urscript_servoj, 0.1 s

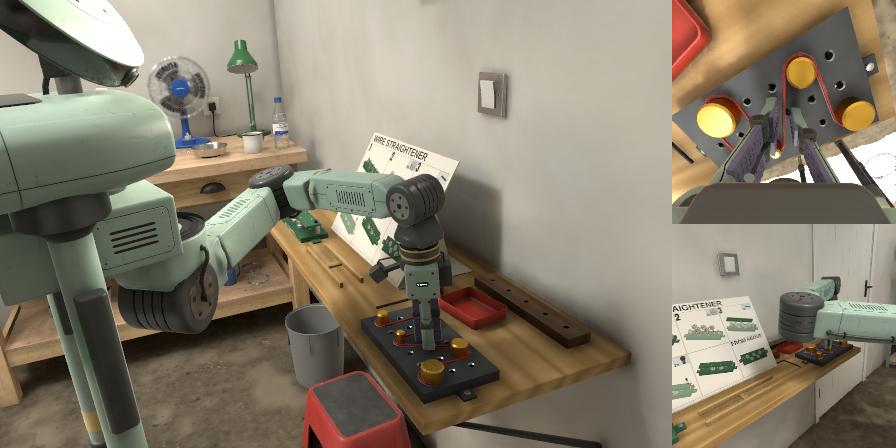R joints -38 96 77 125 81 94 137, 588 -175 40, 6 -5 -100, -71 -71 -1, 14. Torso joints 569. Base. Camera 32 -711 536, 54 76 -35, 80 -60 -6
servoj([-0.6619, 1.6802, 1.3446, 2.1779, 1.4079, 1.6398, 2.3904])
rq_move(225)
set_torso([0.569])
set_base([0.000, 0.000, 0.0000])

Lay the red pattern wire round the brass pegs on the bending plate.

servoj([-0.6607, 1.7092, 1.2932, 2.1602, 1.3571, 1.6667, 2.3956])
